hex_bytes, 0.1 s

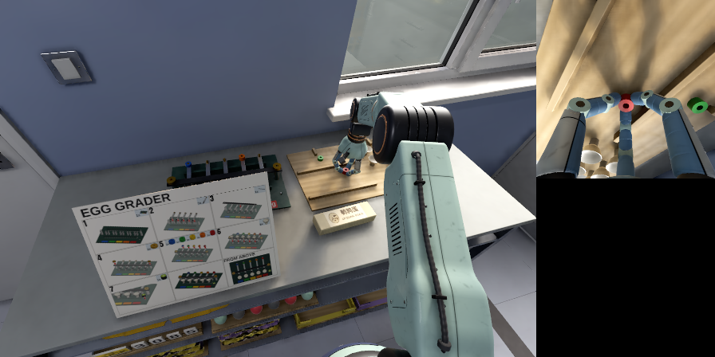R 287 681 655, 0 100 -1, -39 1 92, 17, tips 0 -16 146, 15 8 146, -14 8 146. Base. Head -15 48. Camera 704, 0 74 67, 100 0 0

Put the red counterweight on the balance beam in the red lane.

800800800800800800FD380080D7F57F47F27F58017F37F6800800800800800
